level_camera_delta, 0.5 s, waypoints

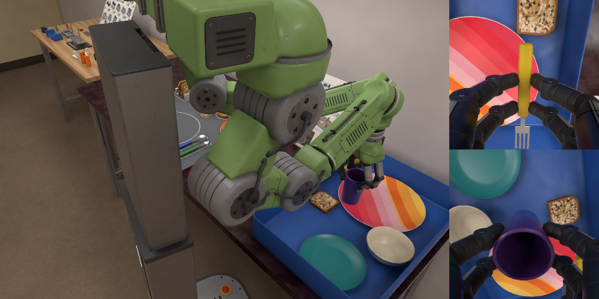R 359 632 698, 0 100 0, -43 0 90, 40, tips 19 -28 146, 18 28 146, -18 27 146, -18 -28 146. L 414 677 842, 0 100 0, -63 0 78, 9, tips 18 12 146, 18 -12 146, -18 -13 146, -18 12 146. Base. Camera 823, 0 60 80, 100 0 0

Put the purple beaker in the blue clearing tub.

R499500502500500500485t500510497i501485496m501487497r501515496 L499500502500500500491t500489496i500515494m500516493r500484493 B505478489
